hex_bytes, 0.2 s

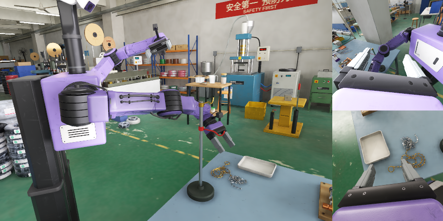R 265 417 837, 46 71 -54, -76 0 -65, 73. L -36 -27 941, -4 26 -97, -93 35 14, 94. Camera 494, -1 26 96, 100 4 0

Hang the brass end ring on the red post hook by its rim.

7E581082D800800800393800800800800800800000
